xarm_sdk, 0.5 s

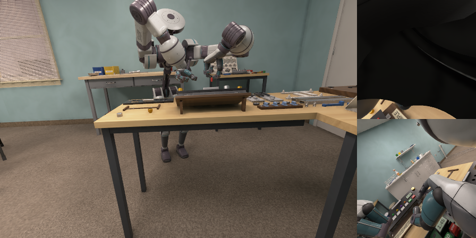R 684 -41 890, 91 25 -32, 29 -96 6, 12, tips 24 35 133, 26 81 136, 9 54 93. L 727 68 889, -11 -3 -99, 90 43 -11, 0, tips 24 -43 133, 28 -69 136, 9 -56 79. Base. Camera 1579 -406 969, -91 28 -31, 31 95 -5
right.set_servo_cartesian([683.5, -41.4, 889.7, 169.7, -71.1, 26.4])
right.set_gripper_position(85)
right.move_thumb(23.7, 35.4, 133.1)
right.move_index(26.1, 80.8, 135.6)
right.move_middle(8.6, 54.5, 92.7)
left.set_servo_cartesian([727.1, 68.3, 889.5, -173.6, -1.0, 115.6])
left.set_gripper_position(0)
left.move_thumb(23.9, -43.2, 133.3)
left.move_index(27.7, -68.5, 136.1)
left.move_middle(8.6, -55.5, 79.0)
base.move(0.0, 0.0, 0.0)

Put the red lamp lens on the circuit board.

right.set_servo_cartesian([682.3, -73.8, 894.8, 167.6, -51.3, 35.4])
right.move_thumb(23.8, 35.8, 133.2)
right.move_middle(8.7, 54.5, 92.8)
left.set_servo_cartesian([713.6, 128.4, 876.9, -173.3, -0.5, 127.3])
left.move_thumb(24.6, -47.1, 132.0)
left.move_index(28.1, -63.6, 133.6)
left.move_middle(8.7, -55.6, 78.9)
base.move(0.0, 0.1, 0.0)
